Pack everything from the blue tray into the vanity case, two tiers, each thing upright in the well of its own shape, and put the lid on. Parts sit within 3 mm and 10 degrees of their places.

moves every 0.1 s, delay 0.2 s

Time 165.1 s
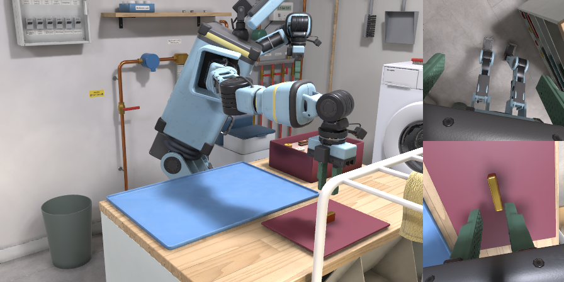C516 R573605506501600500559500419028e519556561 L591566727499600500485500401110e598524803

R501530498
R500535498
R500531498
R500522499
R500514500
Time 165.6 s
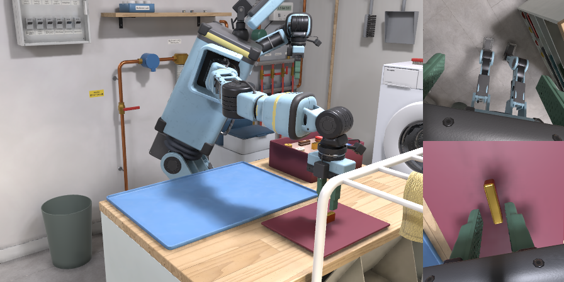C516 R573619505500600500559500419028e520559561 L591566727499600500485500401110e598524803

R500509500
R500509500
R500509500
R500508500
R500505500
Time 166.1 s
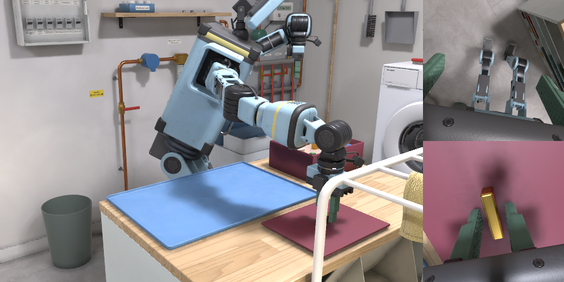C516 R574625505500600500559500419028e521561562 L591566727499600500485500401110e598524803

hold
hold
R500500500500500500478
hold
hold
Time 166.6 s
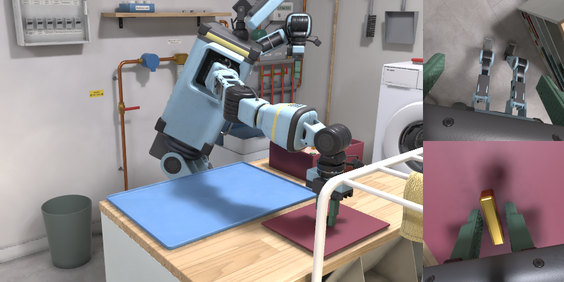C516 R574626505500600500559500419020e521562562 L591566727499600500485500401110e598524803

hold
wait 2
R500482502
R501464506
R503454518
R505455531
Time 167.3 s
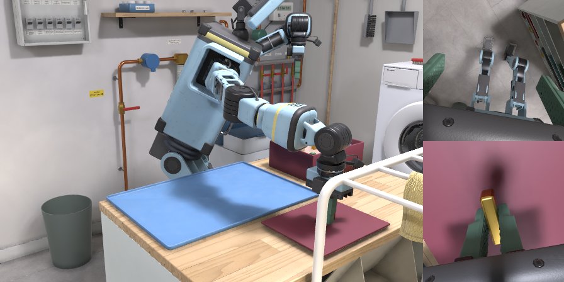C516 R574621506500600500559500419013e519559561 L591566726499600500485500401110e598524803

R507463541500500501500
R508473549
R509482555
R509488557501501500500
R510493558
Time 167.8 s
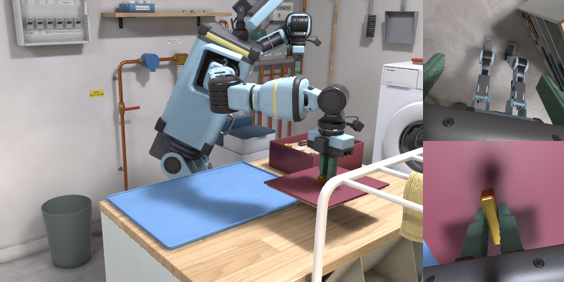C516 R577602526500600499559499419013e507553560 L591566727499600500485500401110e598524803

R510495559
R510497559501500501500
R510499559
R510499559
R510499559e516503499
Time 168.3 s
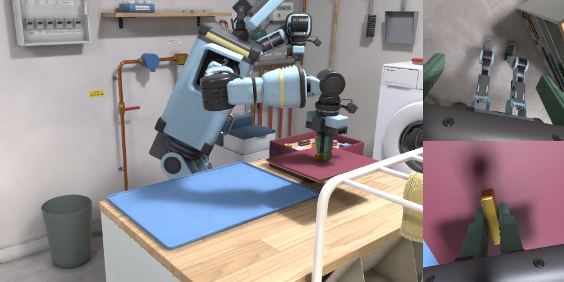C516 R582599557499600499558500419013e506553560 L591566727499600500485500401110e598524803

R511499559e523504501
R511498558501501501500e526505501
R510500559
R510499558
R509500558
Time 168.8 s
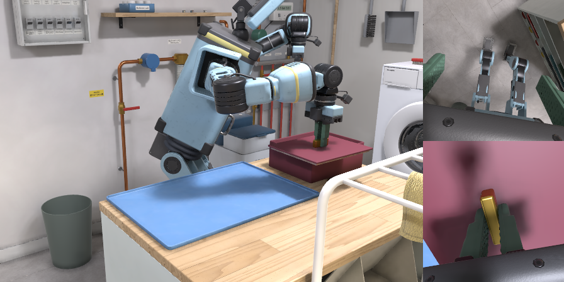C516 R588599588498600500557501418013e519556561 L591566727499600500485500401110e598524803

R509501555
R508502546
R505503533501500501500
R502502517
hold
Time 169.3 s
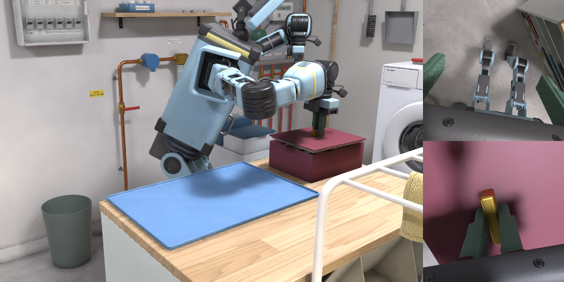C516 R593599616498600500557501418013e538560566 L591566727499600500485500401110e598524803

R500500500
hold
hold
R500501500
R500503499
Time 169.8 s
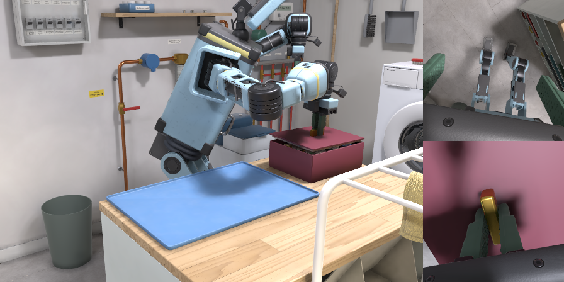C516 R593600619497600501557502418013e539561567 L591566727499600500485500401110e598524803

R501504499
R502504500500500499500
R501504500500500498500
R500504500499500498500
R499504500499500498500
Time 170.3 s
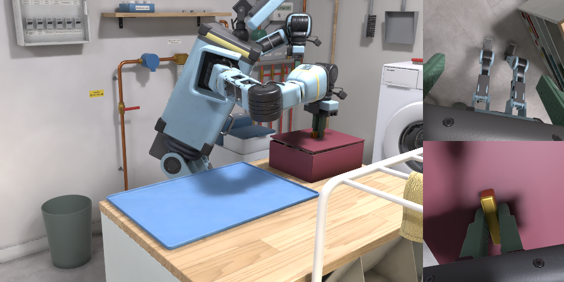C516 R593603619498600501557502418013e539561566 L591566727499600500485500401110e598524803

R500505500
R500504500500500499500
hold
hold
R500499500
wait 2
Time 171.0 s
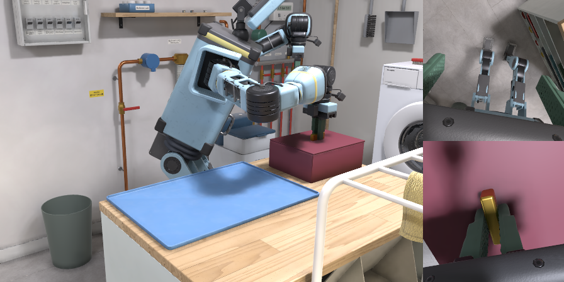C516 R593604619501600500557500418013e538562566 L591566727499600500485500401110e598524803

hold
R500500500500500500510
R500500500500500500509
hold
hold
R500494500500500500505
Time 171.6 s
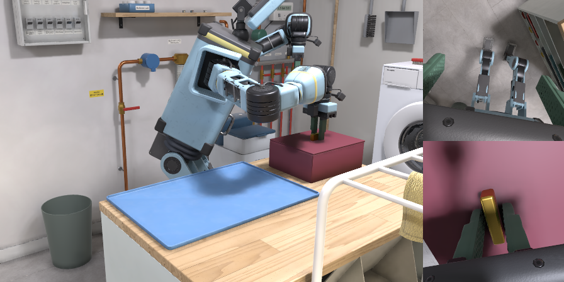C516 R593604619501600500557500418022e538562566 L591566727499600500485500401110e598524803

R499480500
R496467505500500500524
R488461514
R480464522e510484503
R477473525e509481503
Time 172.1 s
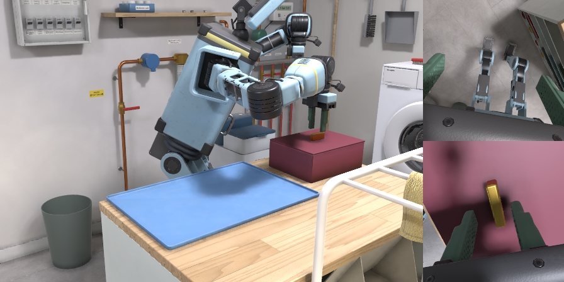C516 R591592622501600500557500418050e540558567 L591566727499600500485500401110e598524803

R480483522e508485503
R489493512e504491502
Re501497501
R500500500
hold
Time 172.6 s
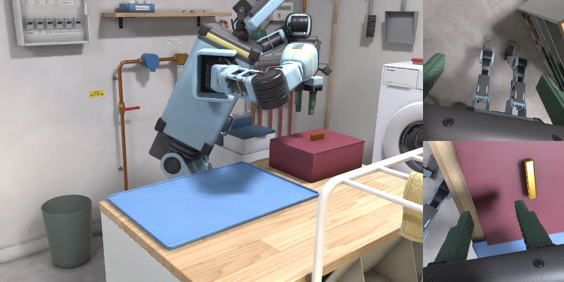C516 R583583630501600500557499418050e543552568 L591566727499600500485500401110e598524803

hold
hold
hold
hold
hold
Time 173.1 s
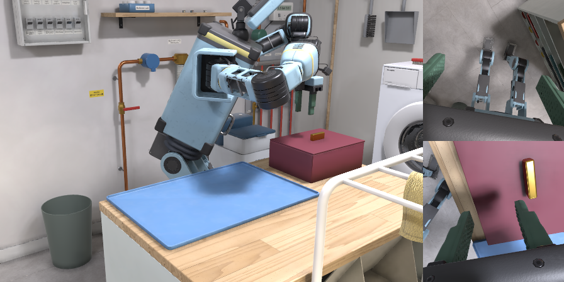C516 R583583630501600500557500418050e543552568 L591566727499600500485500401110e598524803

hold
hold
hold
hold
hold
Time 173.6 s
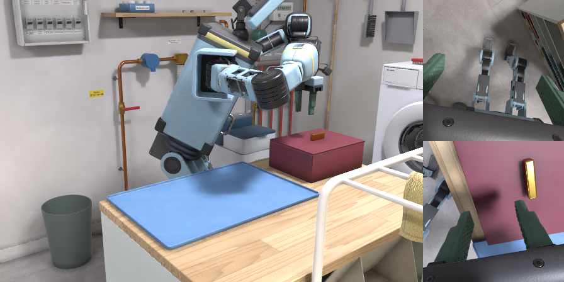C516 R583583630501600500557500418050e543552568 L591566727499600500485500401110e598524803

done
